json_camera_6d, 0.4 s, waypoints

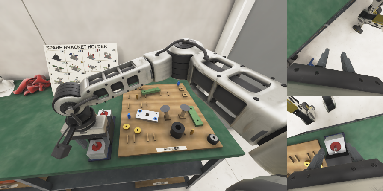R -165 167 385, 0 77 64, -100 6 -7, 66. L -495 211 181, 0 76 64, 69 47 -55, 36. Base. Head -20 40. Camera 1256, 0 -76 -65
{"right": {"position": [-0.165, 0.167, 0.385], "rotation": [0.095, 0.640, -0.762, -0.995, 0.059, -0.075], "gripper": 0.066}, "left": {"position": [-0.495, 0.211, 0.181], "rotation": [0.725, -0.442, 0.528, 0.689, 0.469, -0.553], "gripper": 0.036}, "base": [0.000, 0.000, 0.000], "head": [-0.350, 0.701]}

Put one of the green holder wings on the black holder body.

{"right": {"position": [-0.095, 0.111, 0.390], "rotation": [0.089, 0.645, -0.759, -0.996, 0.060, -0.066], "gripper": 0.066}, "left": {"position": [-0.494, 0.211, 0.181], "rotation": [0.725, -0.442, 0.528, 0.689, 0.469, -0.553], "gripper": 0.036}, "base": [0.000, 0.000, 0.000], "head": [-0.349, 0.701]}
